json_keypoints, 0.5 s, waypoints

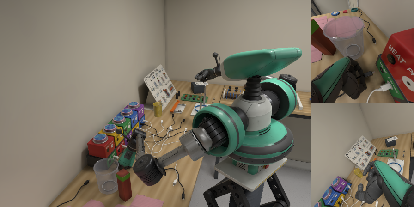R 552 -243 361, 51 72 -47, 75 -63 -17, 16, tips 17 25 107, 17 69 108, 7 44 74, -10 40 66, -21 39 60. L 508 376 20, 50 4 -86, 51 -82 26, 0, tips 17 -38 107, 20 -52 108, 7 -46 62, -10 -43 56, -22 -42 51. Base. Camera -451 842 895, 72 -54 -43, -62 -79 -4
{"right": {"points": [491.5, -329.6, 417.3, 538.5, -231.4, 363.9, 565.7, -254.2, 357.9], "thumb": [17.4, 25.3, 106.6], "index": [17.2, 68.5, 107.8], "middle": [6.6, 44.0, 74.3], "ring": [-9.9, 40.2, 66.1], "little": [-21.4, 39.3, 59.9]}, "left": {"points": [447.6, 371.3, 124.0, 513.3, 367.7, 23.1, 503.1, 384.1, 17.9], "thumb": [16.9, -37.6, 106.6], "index": [19.7, -52.1, 108.1], "middle": [6.6, -45.6, 62.1], "ring": [-9.7, -42.6, 55.6], "little": [-22.0, -42.1, 50.8]}, "base": [0.0, 0.0, 0.000]}

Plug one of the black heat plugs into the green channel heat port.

{"right": {"points": [491.1, -329.4, 417.6, 538.1, -231.2, 364.1, 565.3, -254.0, 358.2], "thumb": [17.4, 25.1, 106.6], "middle": [6.6, 44.0, 74.4], "ring": [-9.9, 40.2, 66.2], "little": [-21.2, 39.3, 60.0]}, "left": {"points": [449.1, 371.8, 120.8, 515.1, 368.2, 20.1, 505.0, 384.6, 14.9], "thumb": [18.3, -45.1, 102.5], "index": [20.0, -46.0, 104.0], "middle": [6.6, -45.2, 62.6], "ring": [-10.1, -42.3, 55.9], "little": [-21.4, -41.3, 51.4]}, "base": [0.2, 0.1, 0.000]}
